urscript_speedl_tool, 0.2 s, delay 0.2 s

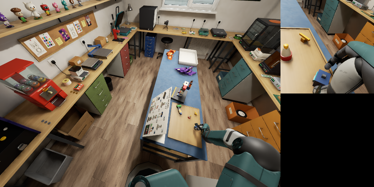R 518 852 284, -16 93 33, 90 1 43, 28, tips 15 17 124, 15 76 125, 6 44 74. Base. Head 77 52. Camera 1688, 0 79 62, 100 0 0

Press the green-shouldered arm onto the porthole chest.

speedl(in_tool([0.164, 0.029, -0.035, 0.06, -0.43, -0.82]), a=5)
rq_move(185)
set_thumb([0.004, 0.008, 0.000])
set_index([0.000, 0.000, 0.000])
set_middle([0.000, 0.000, -0.006])
set_base([0.000, 0.000, 0.00])
set_head([0.00, 0.00])
